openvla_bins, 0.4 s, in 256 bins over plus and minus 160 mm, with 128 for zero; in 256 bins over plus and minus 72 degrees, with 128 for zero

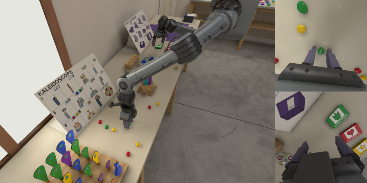R 182 -431 1500, -10 63 77, 84 -36 41, 94. L -51 177 939, 0 74 67, 39 -62 68, 37. Base. Camera 778, -1 -74 -67

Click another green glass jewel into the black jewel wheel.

128 128 128 128 128 128 255 128 128 128 128 128 128 1 128 128 128
